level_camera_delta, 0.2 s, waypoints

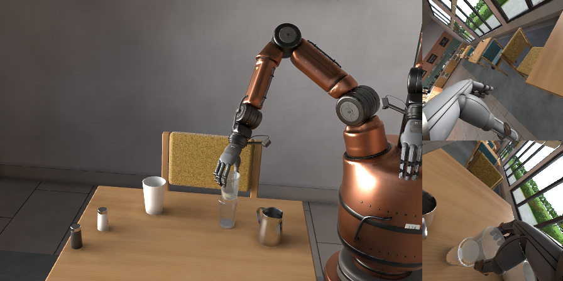R 99 787 1533, 0 100 1, -59 1 -81, 55, tips 12 6 104, 17 74 105, 3 73 105, -10 69 102. L 495 541 1165, 0 100 0, 32 0 95, 81, tips 13 10 103, 18 -89 104, 3 -89 105, -11 -90 102. Camera 952, 2 39 92, 100 -5 0

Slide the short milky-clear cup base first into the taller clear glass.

R500505500500500500485t501510500i501494500m500497500r500501500 L500500500
